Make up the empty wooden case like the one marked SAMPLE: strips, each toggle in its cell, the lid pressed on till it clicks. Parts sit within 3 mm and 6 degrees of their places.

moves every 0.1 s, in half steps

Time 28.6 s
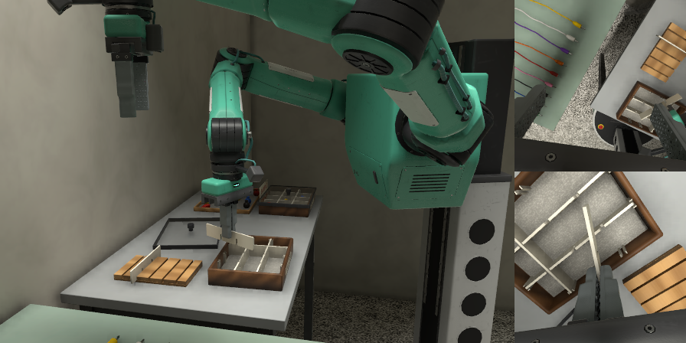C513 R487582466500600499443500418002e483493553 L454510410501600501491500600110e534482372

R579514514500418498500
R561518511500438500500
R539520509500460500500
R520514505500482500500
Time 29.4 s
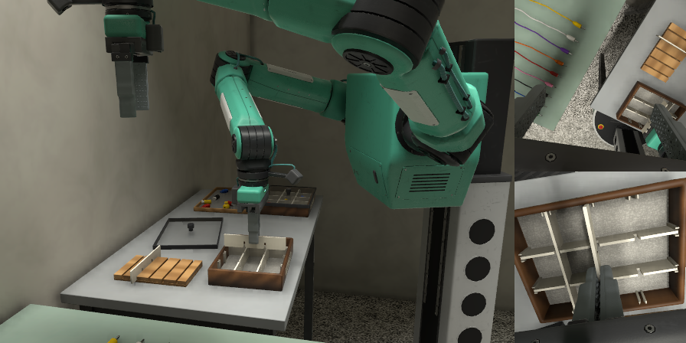C513 R498586468500600500481500402002e482495553 L454510410501600501491500600110e534482372

R502514500
R502520500
R502524502
R502530502
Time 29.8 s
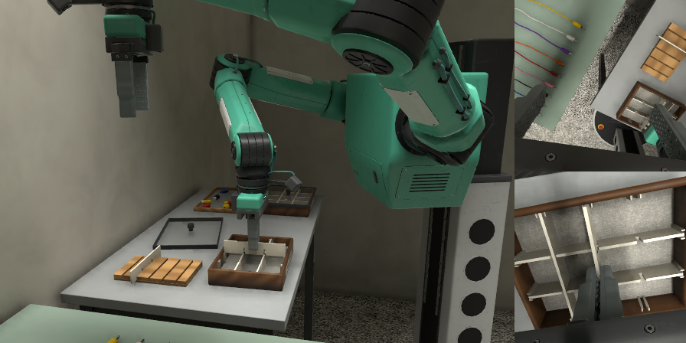C513 R498590468501600500481500402002e482497552 L454510410501600500491500600110e534482372

R502536502
R502528502
R502518502
R502510502
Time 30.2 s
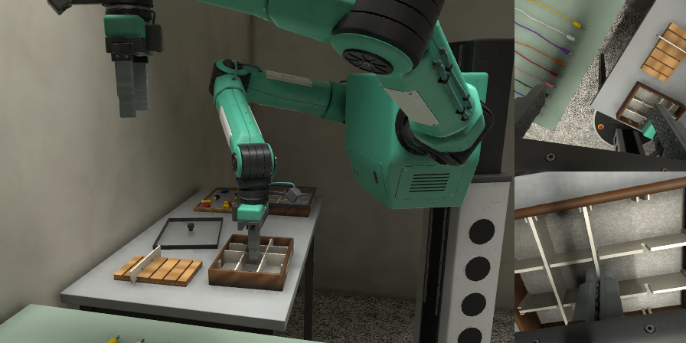C513 R498596468501600500481500402002e481501551 L454510410501600501491500600110e534482372

hold
hold
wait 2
R502500500500500500512
hold
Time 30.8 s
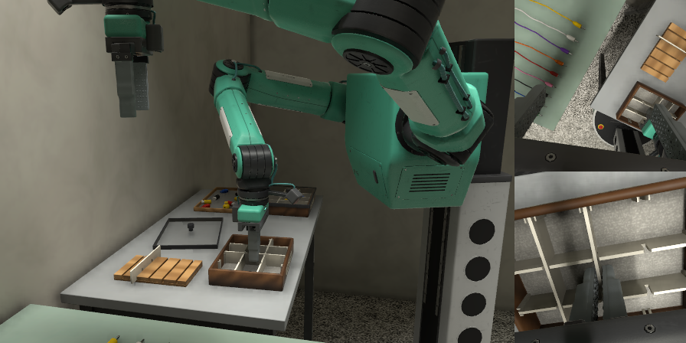C513 R498596468500600500481500402014e481501551 L454510410501600501491500600110e534482372

hold
hold
R502494502
R502484502
R500474502
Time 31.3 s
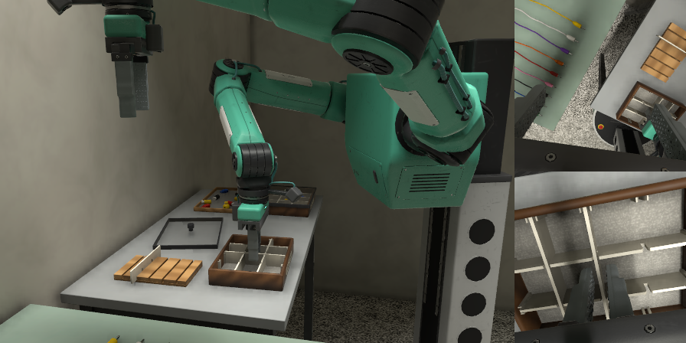C513 R498594468501600500481500402014e481500551 L454510410501600501491500600110e534482372

R500468502
R490466501500510500500
R470468500500526500500
R440474498500548500506e504484506
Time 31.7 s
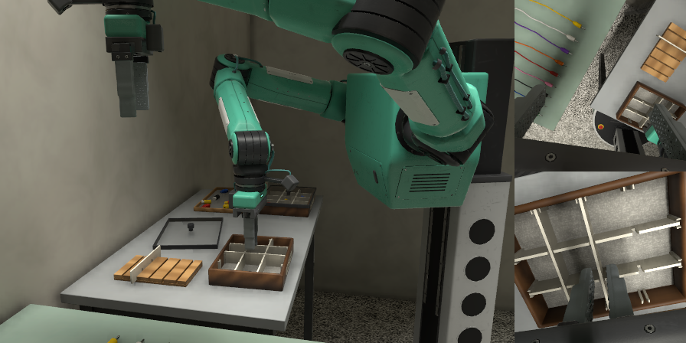C513 R495588468500600500472500404014e482497553 L454510410501600501491500600110e534482372

R410482495500570500500
R392488494500586500500
R382494495500594500500
R378498495500596502500
